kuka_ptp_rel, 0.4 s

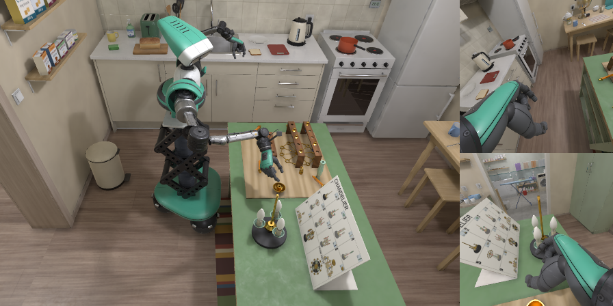R joints 80 77 -86 103 31 -91 160, 521 -533 205, 64 -27 -72, -40 -92 -1, 33, tips 15 14 124, 16 80 125, 7 44 74, -10 41 66, -21 39 59. L joints 102 116 -63 135 92 -82 55, 329 402 379, 13 -23 -96, -86 -50 0, 32, tips 15 -14 124, 15 -80 125, 7 -44 74, -10 -40 66, -21 -39 59. Torso joints 291. Base. Camera 243 -1546 1278, 2 73 -68, 100 1 4

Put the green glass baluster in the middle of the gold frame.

R: PTP_REL {A1 -1.26, A2 -4.80, A3 -0.62, A4 -2.89, A5 -4.38, A6 13.12, A7 -5.31}
R: GRIP(33.0)
L: PTP_REL {A1 -0.08, A2 0.02, A3 -0.15, A4 0.00, A5 -0.10, A6 0.15, A7 -0.01}
L: GRIP(32.4)
